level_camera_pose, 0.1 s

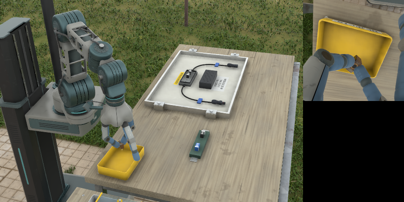R -139 813 1080, 0 100 0, 80 0 60, 6, tips 0 -11 156, 99 0 156, 0 14 156, -99 0 156. Base. Camera 898, -2 52 85, 100 4 0
R465703520500600500580500560006t500500500i500500500m500500500r500500500 B500500500

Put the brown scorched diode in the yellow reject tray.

R465704519500600500580500560000t500530477m500456461
